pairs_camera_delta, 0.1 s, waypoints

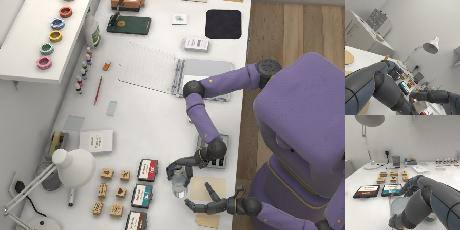R 21 247 1866, -30 90 31, -84 -40 36, 49, tips 17 4 106, 26 69 106, 7 69 106. L 95 293 1816, -69 -49 53, 71 -58 40, 83, tips 17 11 104, 26 -92 106, 7 -92 106. Camera 1729, -5 -61 -79

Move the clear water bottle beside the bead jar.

R: position x=+2 y=+7 z=+8 rotation rx=+0.0 ry=+0.0 rz=-0.1 grip=-14 thumb thumb_x=-1 thumb_y=+25 thumb_z=-3 index index_x=+0 index_y=-18 index_z=-5 middle middle_x=+0 middle_y=-10 middle_z=-2 | L: position x=+0 y=-1 z=+0 thumb thumb_x=+0 thumb_y=+1 thumb_z=+0 index index_x=+0 index_y=+1 index_z=+0 middle middle_x=+0 middle_y=-1 middle_z=+0
